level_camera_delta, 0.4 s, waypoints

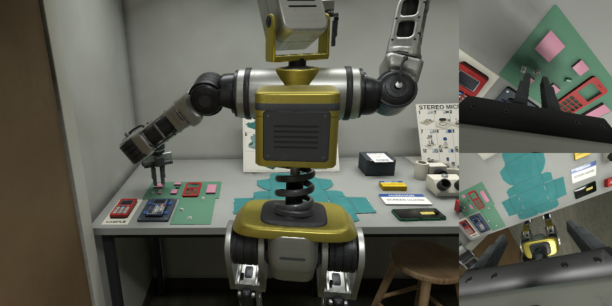R 257 34 1181, 0 100 0, 99 0 -17, 110. L -293 544 1330, 0 100 -1, 89 0 45, 20. Base. Camera 589, -1 31 95, 100 3 0

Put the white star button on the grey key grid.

R500500500 L500511507501499500500
